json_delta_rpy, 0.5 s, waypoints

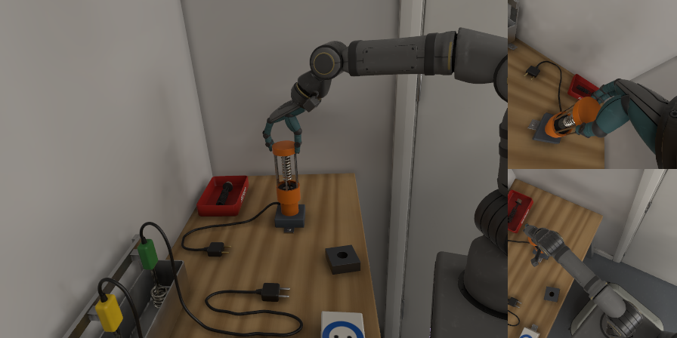R 503 -32 195, 2 0 -100, 100 -8 2, 47, tips 11 9 104, 17 68 105, 3 69 105. Base. Camera 200 674 512, 43 -79 -43, -90 -43 -12

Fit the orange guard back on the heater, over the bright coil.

{"arm": {"rotation": {"roll": -0.1, "pitch": 0.7, "yaw": 0.0}, "grip": 0.40, "thumb": {"thumb_x": 5.0, "thumb_y": 40.9, "thumb_z": -13.0}, "index": {"index_x": 0.0, "index_y": -27.1, "index_z": -6.0}, "middle": {"middle_x": 1.0, "middle_y": -15.2, "middle_z": -3.5}}, "base": {"forward": -0.3, "left": -0.1, "turn_left": 0.0}}
